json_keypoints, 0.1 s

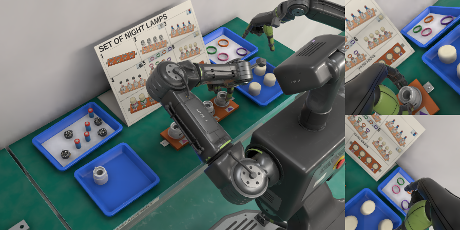R 432 -309 171, -1 0 -100, 98 18 -1, 72, tips 15 -12 123, 15 106 124, 6 43 74, -10 40 66, -21 39 60. L 405 -110 59, -2 -7 -100, -99 15 1, 37, tips 15 -18 124, 23 -71 126, 7 -70 125, -10 -43 55, -22 -42 51. Base. Camera -256 712 1106, 50 -44 -75, -66 -75 0
{"right": {"points": [433.1, -309.2, 290.6, 387.3, -317.1, 170.8, 477.6, -300.9, 170.3], "thumb": [15.1, -12.3, 123.0], "index": [15.5, 105.5, 123.8], "middle": [5.9, 43.4, 74.0], "ring": [-10.1, 40.2, 66.4], "little": [-21.4, 39.1, 59.9]}, "left": {"points": [406.6, -101.0, 178.4, 376.3, -105.6, 58.9, 432.8, -113.9, 58.6], "thumb": [15.4, -18.2, 124.5], "index": [23.2, -70.6, 125.6], "middle": [6.7, -70.0, 125.1], "ring": [-10.0, -42.8, 55.5], "little": [-21.9, -41.8, 50.8]}, "base": [0.0, 0.0, 0.000]}

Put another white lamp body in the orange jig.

{"right": {"points": [432.9, -309.2, 290.6, 387.3, -317.3, 170.8, 477.4, -301.1, 170.4], "thumb": [14.9, -12.0, 123.1], "index": [15.7, 105.6, 124.2], "middle": [5.9, 43.4, 73.9], "ring": [-10.1, 40.4, 66.3], "little": [-21.1, 38.3, 60.4]}, "left": {"points": [407.3, -99.2, 195.3, 361.7, -101.5, 75.9, 449.0, -114.4, 75.4], "thumb": [15.4, -4.2, 124.5], "index": [23.5, -88.1, 125.6], "middle": [6.7, -88.0, 125.1], "ring": [-9.9, -41.8, 59.5], "little": [-22.0, -40.8, 53.8]}}
